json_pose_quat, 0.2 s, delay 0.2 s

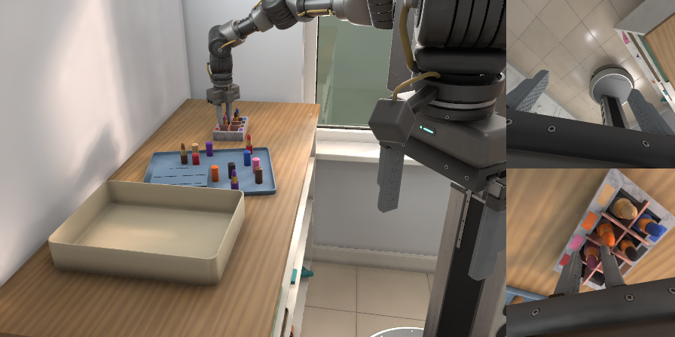R 306 -791 916, 0 0 -100, -97 -23 0, 27. L 563 394 1259, 0 0 -100, 0 -100 0, 110. Base. Camera 868 657 1519, -37 -81 -46, -90 43 -3
{"right": {"position": [0.306, -0.791, 0.916], "rotation": [0.000, 0.784, -0.621, 0.000], "gripper": 0.027}, "left": {"position": [0.563, 0.394, 1.259], "rotation": [0.000, 1.000, 0.000, 0.000], "gripper": 0.110}, "base": [0.000, 0.000, 0.000]}

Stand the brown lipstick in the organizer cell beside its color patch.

{"right": {"position": [0.305, -0.791, 0.938]}}
